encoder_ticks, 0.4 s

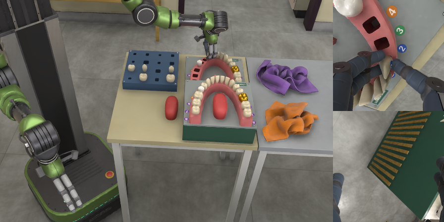R joints 0 15 88 0 -112 0, 616 -223 162, 53 0 -85, 85 0 53, 126, tips 0 -75 146, 12 74 147, -12 74 147. L joints 64 25 55 -39 -87 -78, 249 714 58, 2 0 -100, -95 31 -2, 7, tips 0 11 144, 12 -13 146, -12 -13 146. Torso joints 768. Base. Camera 1276 -369 1153, -55 44 -71, 62 79 1
2049,2224,3050,2049,777,2047,126,0,-75,146,12,74,147,-12,74,147,2776,2338,2672,1609,1056,1166,7,0,11,144,12,-13,146,-12,-13,146,768,0,0,2048

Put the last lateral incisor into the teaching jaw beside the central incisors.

2047,2226,3050,2048,775,2048,126,0,-75,146,12,74,147,-12,74,147,2775,2340,2663,1609,1058,1168,0,0,5,142,12,-8,145,-12,-9,145,767,0,0,2048
